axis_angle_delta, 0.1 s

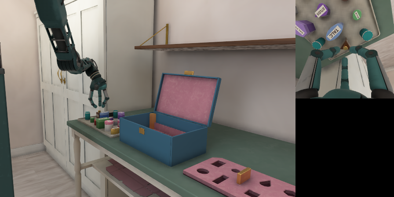R 414 314 84, 6 2 -100, -52 86 -1, 30, tips 0 -23 152, 20 12 152, -20 12 153. Base. Camera -109 -907 349, 57 80 -17, 82 -58 2

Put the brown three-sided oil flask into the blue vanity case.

position: 0.0 0.1 -0.6; rotation: 1.00 0.00 0.00 0.5; gripper: 3.0; thumb: 0.0 0.0 0.0; index: 0.0 0.0 -0.1; middle: 0.0 0.0 -0.1
base: 0.0 0.0 0.0
